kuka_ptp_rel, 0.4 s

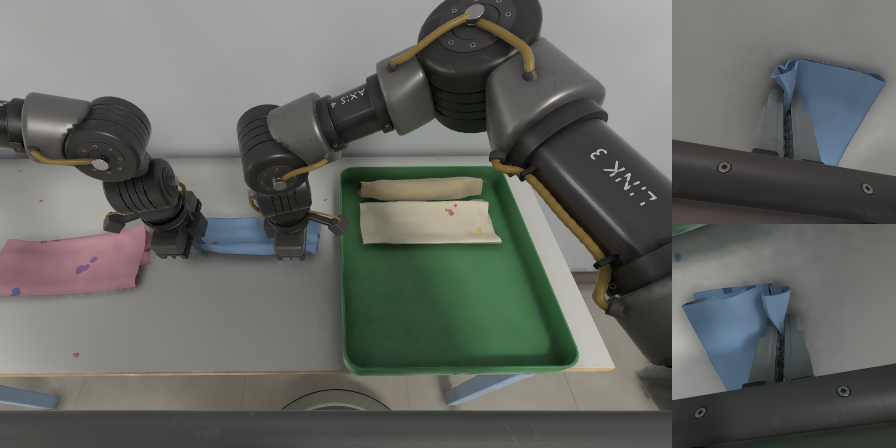R joints 97 -15 -115 90 -66 1 106, 447 74 16, 11 -1 -99, -99 1 -11, 4. L joints 98 40 -119 122 -65 -13 77, 451 273 15, 11 0 -99, 99 -2 11, 4. Torso joints 642. Base. Head 0 55. Camera 121 0 567, 57 0 -82, 0 -100 0

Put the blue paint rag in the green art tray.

R: PTP_REL {A1 0.54, A2 0.16, A3 0.49, A4 0.16, A5 -0.33, A6 0.66, A7 0.02}
R: GRIP(4.3)
L: PTP_REL {A1 0.64, A2 0.10, A3 0.20, A4 0.57, A5 -0.39, A6 0.37, A7 0.49}
L: GRIP(4.4)
